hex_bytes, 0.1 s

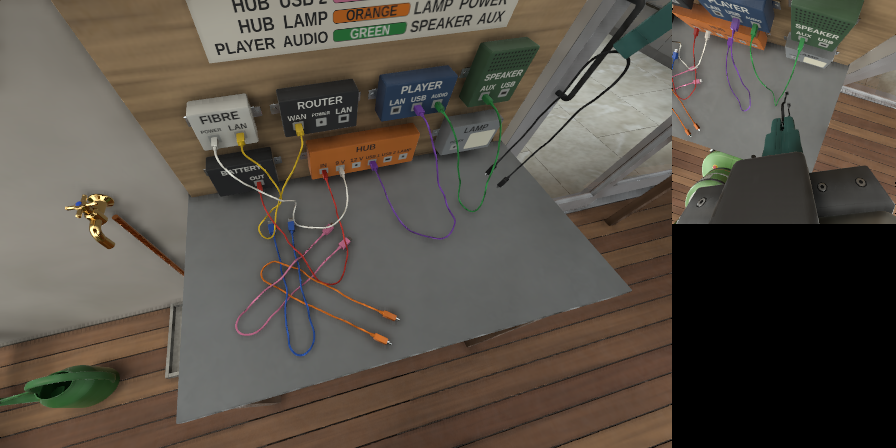R 432 189 438, -24 93 28, 75 -1 66, 3. Base. Head -14 57. Camera 603, 0 84 54, 100 0 0

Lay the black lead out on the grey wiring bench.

74C7E47B77ED80081FFFF800800800800800
